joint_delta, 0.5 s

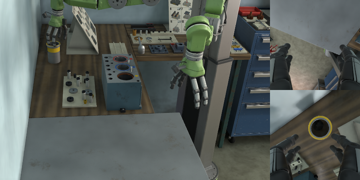R joints 31 19 49 28 142 112 -104, 551 -484 146, 5 -6 -100, -80 -60 0, 86, tips 19 -51 146, 18 51 147, -18 51 147, -18 -51 146. L joints 40 -8 93 31 67 -156 116, 417 479 292, 0 0 -100, 0 -100 0, 126, tips 18 74 147, 18 -74 147, -18 -74 147, -18 74 147. Torso joints 845. Base. Camera 1255 1392 1017, -47 -72 -51, -85 52 6

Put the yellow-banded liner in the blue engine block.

R532579416469536430478501t500500500i500501500m500500500r500500500 L500500500501499500500500 B500500500
